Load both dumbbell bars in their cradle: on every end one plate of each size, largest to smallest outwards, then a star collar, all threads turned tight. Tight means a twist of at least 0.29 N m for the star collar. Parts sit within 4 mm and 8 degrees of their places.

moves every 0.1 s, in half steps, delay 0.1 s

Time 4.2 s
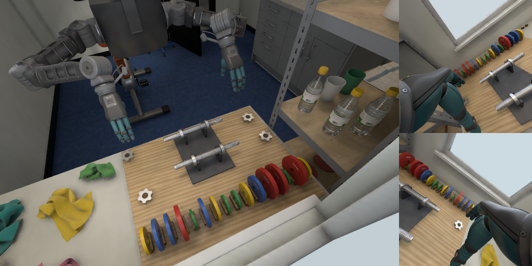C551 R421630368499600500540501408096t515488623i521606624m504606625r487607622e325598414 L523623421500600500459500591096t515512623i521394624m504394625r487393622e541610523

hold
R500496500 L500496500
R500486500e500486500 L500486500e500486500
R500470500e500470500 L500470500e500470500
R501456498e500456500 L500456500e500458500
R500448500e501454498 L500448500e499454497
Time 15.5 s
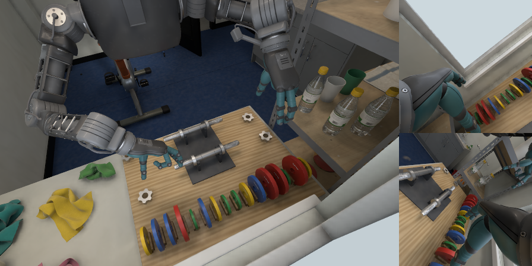C551 R459633323514594469592500540096t515488623i523606624m506606625r490541570e357610368 L541590346500600500467500594096t515512623i523394624m506394625r490459566e568577446

R503504495t500506501i500491501m500493500 L503504499500496500500t500494501i500509501m500507500
R509516478t500512501i500485501m500488500 L516524499500480500500t500488501i500515501m500512500
R520532456t500514501i501487500m500488500 L532550498500460500500t500486501i501513500m500512500
R530550430t500513500i501489500m500488500 L548576497500440500500t500487500i501511500m500512500
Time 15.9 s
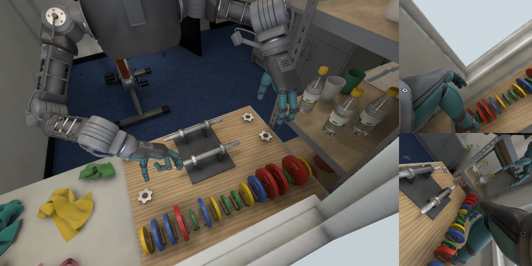C551 R460635320514594469592500540083t515497624i523593625m506597625r490540566e358610367 L543593346500600500459500591083t515503624i523407625m506403625r490459566e568578446

R538562416t500513500i500488500m500488500 L561592495500424500500t500487500i500512500m500512500
R538566411t500513500i500487500m500488500 L567602496500416500500t500487500i500513500m500512500
R536560420t500512500i500488500m500488500 L568604494500414500500t500488500i500512500m500512500
R527546437t500510500i500488500m500488500 L567606496501414498500t500490500i500512500m500512500e473536464
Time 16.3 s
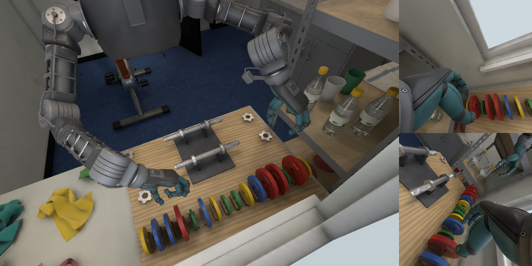C551 R467647304514594469592500540052t515513624i524578625m506582625r490540566e371608364 L555612345500600500418500558052t515487624i524422625m506418625r490459566e566584444

R518530460t500509500i500495500m500488500 L567606496501414498500t500491500i500505500m500512500e468534457
R507516477t500508500i500495500m500495500 L569606496501414498500t500492500i500505500m500505500e461536449
R504506488t500503500m500496500 L567606496500414500500t500497500m500504500e453536443
R502502496i500499500m501499500 L565602495500418500500i500501500m500501500e448530438
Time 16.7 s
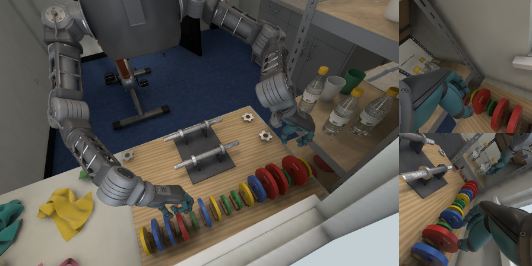C551 R471653296514594469592500540031t515524624i524569625m506570625r490540566e382605363 L569633344500600500400500501030t515476624i524431625m506430625r490459566e559591436

Rt500504499i500497499m500496499 L559590494501428498500t500496499i500503499m500504499
Rt500501500i500499500m500499500 L547572496501456498500t500499500i500501500m500501500
Rt500505499i500497499m500498499 L532550498t500495499i500503499m500502499r500500499
R500500500502500501500t500500501i500501500m500501500 L521528499498498499500t500501500i500499500m500499500r500501500
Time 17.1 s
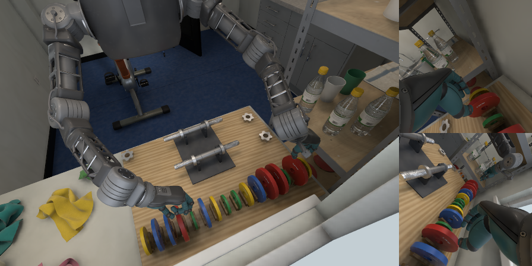C551 R471653296514594468592500540026t515526624i524567625m506567625r490540566e383605363 L580650343500600500408500461026t515474624i524433625m506433625r490459566e550596425

Rt500499500 L509512500t500501500
Ri500502501 Li500498501r500500501
Rt500499500 L501500498500500500500
hold
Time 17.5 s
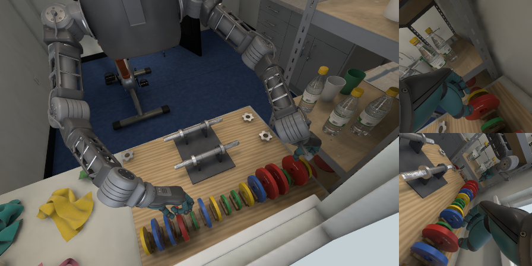C551 R471653296513594469592500540027t515526624i524568625m506568625r490540566e383605363 L582652343500600500408500461027t515474624i524432625m506432625r490460566e549597424

hold
hold
Le491514500
Le480528499
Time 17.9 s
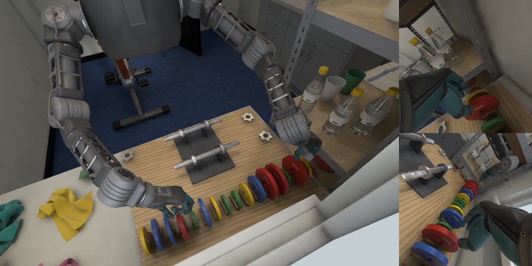C551 R471653296513594469592500540027t515526624i524568626m506568625r490540566e383605363 L582652343500600500408500460027t515474624i524432626m506432625r490460566e548596424

Le473536500
Le472536497
Le470534496
Le467532495
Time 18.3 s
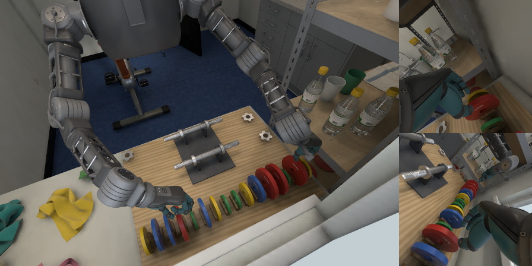C551 R471653296513594469592500540027t515526624i524568626m506568625r490540566e383605363 L582652343500600500408500460027t515474624i524432626m506432625r490460566e544603424

Le465530494
Le463528493
Le462526490
Le459524488
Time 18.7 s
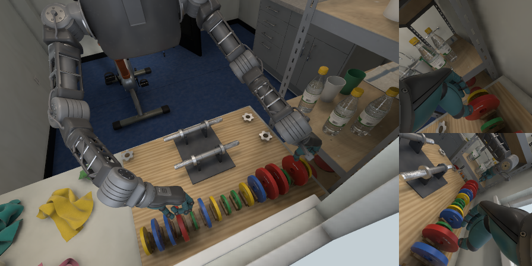C551 R471653296513594469592500540027t515526624i524568626m506568625r490540566e383605363 L582652343500600500408500461027t515474624i524432626m506432625r490460566e537609422

Le463520488
hold
L500500500
hold
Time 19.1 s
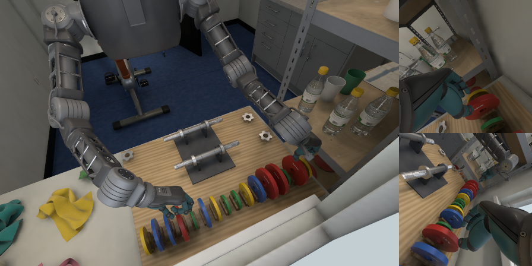C551 R471653296513594469592500540027t515526624i524568626m506568625r490540566e383605363 L582652343499600500408499460027t515474624i524432626m506432625r490460566e531613420

hold
R496516500 L503516499
R494534499 L506532496
R494556499 L504548497
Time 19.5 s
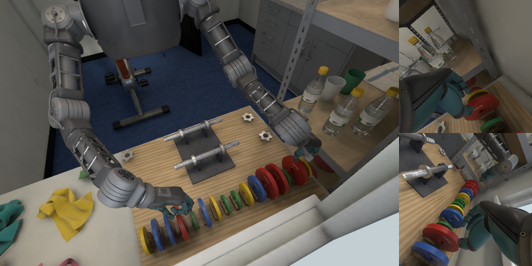C551 R470655296513594469592500540027t515526624i524568626m506568625r490540566e383605363 L583654343500600500408500461027t515474624i524432626m506432625r490460566e530613420

R496562500t500505500i500494500m500496500 L501552498t500496501i500506500m500504501
R499558502 L502548501
R503544504t500505500i500494500m500496500 L502538501t500495500i500506500m500505500
R503524499t500504500i500494500m500496500 L502520501t500494500i500506500m500506500
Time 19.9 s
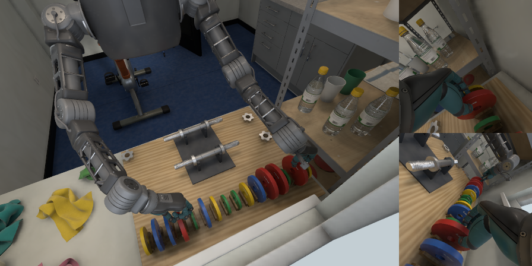C551 R470666296513594469592500540019t515530624i524563626m506565625r490540566e385608365 L583664343500600500408500461020t515471625i524437626m506435626r490460566e529613420

Rt500504500i500494500m500496500 Lt500494500i500506500m500506500
Rt500499500i500493500m500496501 L500500500t500500499i500507500m500506500
Ri500498499m500496500 Lt500501499i500502499m500506499
Rm500495500 L500502500t501490497i499505498m500503498r500500499
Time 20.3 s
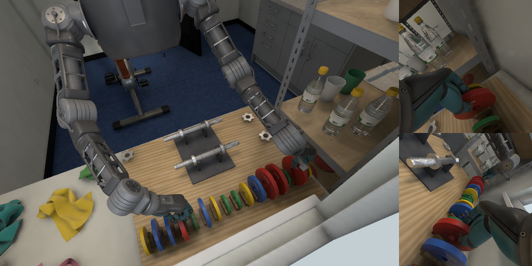C551 R470668296514594469592500540014t515530625i525558627m506560626r490540566e387608365 L583666343500600500408500461012t515470625i525442627m506442626r490460566e529613419

Rm500494500 Lt502477493i498508496m500506496r500500497
Rt500502500i499499500m501500500 Lt503468488i497514495m500510494
Rt501513496i498494498m500496497r500500499 Lt504468487i496516494m499513494r500500497
R500500500t502524492i498489496m499491495r500500497 Lm499513493r500500497
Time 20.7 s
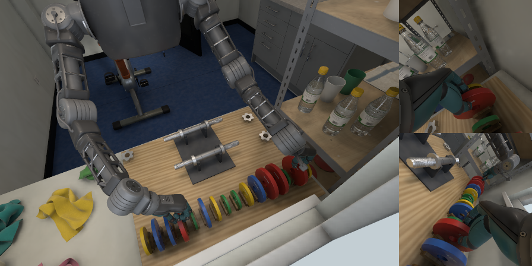C551 R470668296513594469592500540013t515529625i524558625m506557626r490540566e387608365 L583666343500600500408500461009t515467624i524442626m506442625r490460564e529613419

Rt503530487i497484493m499486492
R500498500t503528489r500500497 L500500500i497516493r500500497
R500496500m499486493r500500497 L500498500r500500497
R500492500 L500494500
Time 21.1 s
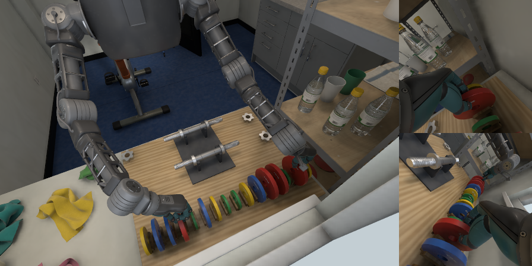C551 R470668296513594469592500540009t515532624i524557625m508557625r490541562e387608365 L583666343500600500408500461009t515466624i523442626m507442625r490460560e529613419

R500488500t503528488i497485494r500500497 L500490500i498516493r500499497
R500478500 L503478499
R503464499r500501497 L504464497
R504452496498500499500 L503450495r499499499
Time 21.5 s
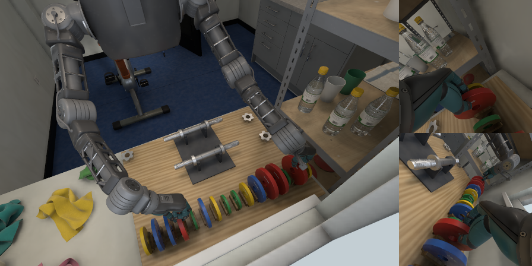C551 R469667296513594469592500540009t517533624i525557626m508557625r490541559e386608365 L583665344500600500408500461009t515466625i524442626m507442625r490459557e529613420

R505448494 L503446495
R499450502m497485492r499501499 L497444501
R495462515 L491454513
R489476530 L479462530
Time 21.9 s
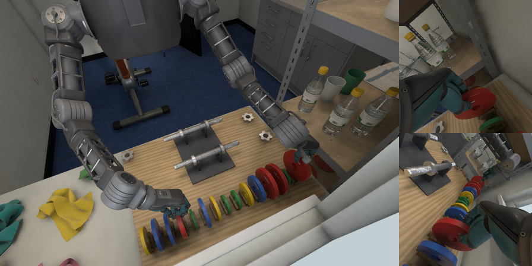C551 R469658297513594469592500540009t517532624i525557626m508557625r490542557e383607364 L582656344500600500408500461009t515467625i524443626m507442625r489458556e530613421

R484488546 L472468542500502500500
R479488561502500501500 L469468545500520500500
R473486572 L470470541500540500500
R470486586504500502500e425522525 L470474543500558500500
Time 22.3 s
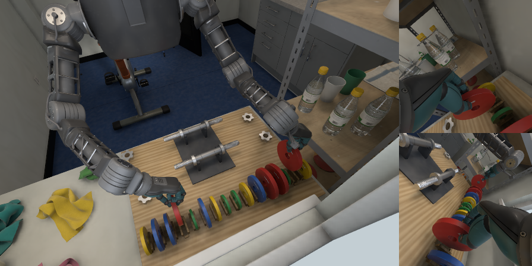C551 R465657308513594469592501540009t517532624i525557626m508557625r489542556e373612367 L576651353500600500405500469009t515467625i524443626m507442625r489458556e531620430

R466486599508500502500e422518530 L466476546499570502500
R462486606508500502500e423516533 L462480550499578502500
R462488608508500502500e428514538 L460484554498582499500
R466490599507500504500e436510533 L459492555498584499500
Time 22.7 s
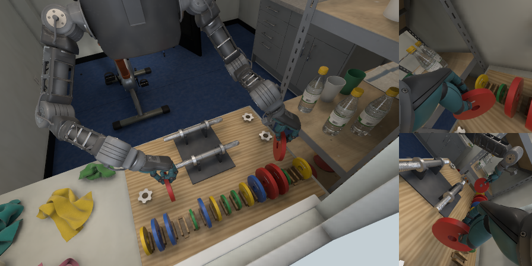C551 R458656325511596473592500539009t517532624i525557626m508557625r489542556e358617373 L569649362500600500401500511009t515466625i524443626m507442625r489458556e536627451

R470492588507500504500e447506530 L458496553499584502500
R475498577505498503500e455504527 L459502551499584502500e537470623
R475504572505498503500e459504529 L458504548497586501500e537454619
R472510578506500501500e454502533 L459508551497586501500e536444612
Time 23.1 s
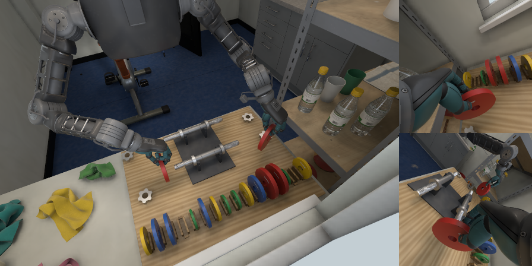C551 R450657347509597477592501540009t517532624i525557626m508557625r489542556e346618380 L559650374501600501429500570009t515466625i524443626m507442625r489458556e542625477

R470514588508500502500 L459510551499584502500e537434597
R465516597507500504500 L459508551499584502500e539426582
R464514598507500504500 L458506548498584504500e540418567
R469512589505500503500 L460502549496584503500e539414551
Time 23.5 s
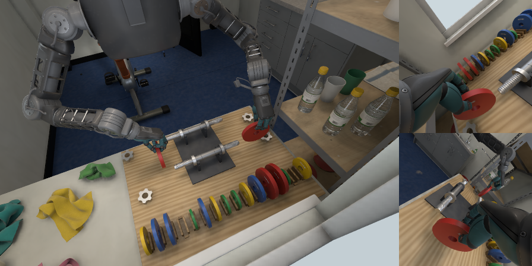C551 R443661365508598482592500539009t517532624i525557625m508557625r489542556e336619388 L549654385501600501481499598009t515467625i524443626m507442625r489458556e549613497

R474510574 L460502549497584501500
R482506554 L459502551497584501500
R487502534 L460502549499584502500
R494498517 L460502549499584502500
